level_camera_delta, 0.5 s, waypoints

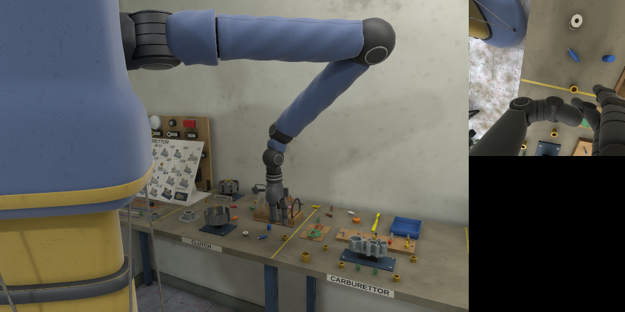R 132 545 1172, 2 100 -2, 37 1 93, 24, tips 0 31 122, 15 95 176, -15 59 179. Base. Camera 632, -1 22 97, 100 4 0

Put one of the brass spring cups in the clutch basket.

R510532493500507500499t500501504i500501500m500500500 B500500500
